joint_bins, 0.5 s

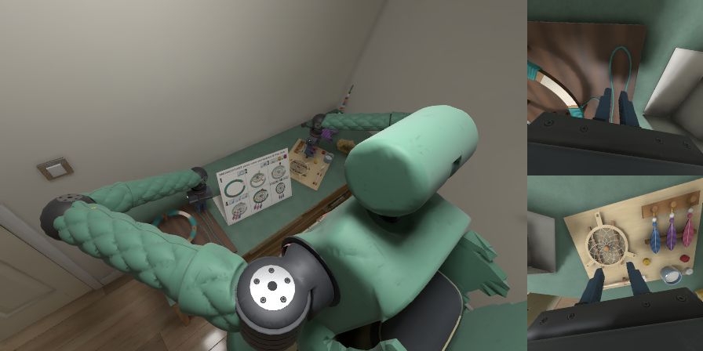R joints 74 80 -102 103 80 -64 2, 621 -611 169, 0 1 -100, 40 -92 -1, 41. L joints 77 32 -115 100 82 -68 61, 642 98 73, -20 6 -98, -18 -98 -2, 15. Torso joints 921. Base. Camera 62 371 1130, 42 -49 -76, -61 -78 16

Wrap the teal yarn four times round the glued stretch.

128 128 128 127 128 128 128 94 121 141 126 160 72 155 197 35 128 128 128 128
